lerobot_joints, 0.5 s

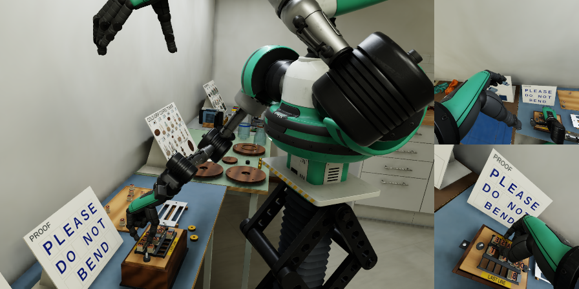R joints 27 23 -55 107 0 -97 85, 430 -71 107, -2 7 -100, 86 -51 -5, 10, tips 15 29 124, 15 64 125, 6 43 73, -10 40 66, -22 40 59. L joints 102 43 -56 105 83 -95 68, 453 84 596, 0 -35 -94, -100 0 0, 96, tips 15 12 123, 21 -106 124, 4 -106 125, -13 -107 122, -28 -104 102. Torso joints 347. Base. Camera 524 677 611, -34 -89 -31, -94 34 6
{"right_j1.pos": 26.9, "right_j2.pos": 23.3, "right_j3.pos": -55.0, "right_j4.pos": 107.3, "right_j5.pos": -0.1, "right_j6.pos": -96.8, "right_j7.pos": 84.9, "right_grip.pos": 10, "right_thumb_x.pos": 15.5, "right_thumb_y.pos": 28.8, "right_thumb_z.pos": 123.9, "right_index_x.pos": 15.0, "right_index_y.pos": 64.1, "right_index_z.pos": 125.3, "right_middle_x.pos": 6.3, "right_middle_y.pos": 42.7, "right_middle_z.pos": 73.0, "right_ring_x.pos": -9.9, "right_ring_y.pos": 40.4, "right_ring_z.pos": 65.9, "right_little_x.pos": -21.8, "right_little_y.pos": 39.9, "right_little_z.pos": 58.9, "left_j1.pos": 102.5, "left_j2.pos": 42.8, "left_j3.pos": -55.8, "left_j4.pos": 105.2, "left_j5.pos": 82.8, "left_j6.pos": -94.9, "left_j7.pos": 68.0, "left_grip.pos": 100, "left_thumb_x.pos": 15.1, "left_thumb_y.pos": 12.0, "left_thumb_z.pos": 123.1, "left_index_x.pos": 21.1, "left_index_y.pos": -105.7, "left_index_z.pos": 124.2, "left_middle_x.pos": 4.0, "left_middle_y.pos": -106.2, "left_middle_z.pos": 125.3, "left_ring_x.pos": -12.5, "left_ring_y.pos": -106.9, "left_ring_z.pos": 121.5, "left_little_x.pos": -28.1, "left_little_y.pos": -104.4, "left_little_z.pos": 102.2, "t1.pos": 347.5, "forward.pos": 0.0, "left.pos": 0.0, "turn_left.pos": 0.0}

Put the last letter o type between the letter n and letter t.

{"right_j1.pos": 26.5, "right_j2.pos": 42.9, "right_j3.pos": -52.3, "right_j4.pos": 117.7, "right_j5.pos": 10.3, "right_j6.pos": -77.0, "right_j7.pos": 68.9, "right_grip.pos": 10, "right_thumb_x.pos": 15.4, "right_thumb_y.pos": 28.7, "right_thumb_z.pos": 123.8, "right_index_x.pos": 15.1, "right_index_y.pos": 63.1, "right_index_z.pos": 125.2, "right_middle_x.pos": 6.3, "right_middle_y.pos": 42.9, "right_middle_z.pos": 73.6, "right_ring_x.pos": -9.9, "right_ring_y.pos": 40.5, "right_ring_z.pos": 65.7, "right_little_x.pos": -20.8, "right_little_y.pos": 38.9, "right_little_z.pos": 59.7, "left_j1.pos": 102.5, "left_j2.pos": 42.7, "left_j3.pos": -55.8, "left_j4.pos": 105.1, "left_j5.pos": 82.8, "left_j6.pos": -95.0, "left_j7.pos": 68.0, "left_grip.pos": 100, "left_thumb_x.pos": 15.1, "left_thumb_y.pos": 12.0, "left_thumb_z.pos": 123.1, "left_index_x.pos": 21.1, "left_index_y.pos": -105.7, "left_index_z.pos": 124.2, "left_middle_x.pos": 4.0, "left_middle_y.pos": -106.2, "left_middle_z.pos": 125.3, "left_ring_x.pos": -12.5, "left_ring_y.pos": -106.9, "left_ring_z.pos": 121.5, "left_little_x.pos": -28.1, "left_little_y.pos": -104.4, "left_little_z.pos": 102.2, "t1.pos": 347.0, "forward.pos": 0.1, "left.pos": -0.1, "turn_left.pos": 0.0}
